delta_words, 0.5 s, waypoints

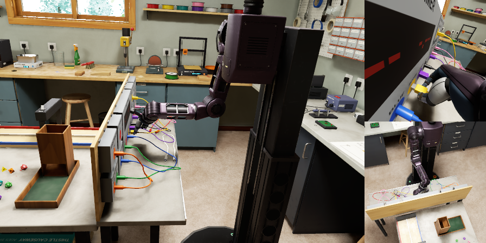R -195 531 1154, -45 89 2, -6 -6 100, 4, tips 12 28 104, 13 53 105, 5 37 54, -9 36 48, -19 35 43. Base. Camera 611, 2 38 93, 100 -6 0

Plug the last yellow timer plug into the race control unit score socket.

R left 2 up 1 near 1 cw 2 tipright 1 close 4t504520492i504478491m500501499r500500500l500500499 B500500500
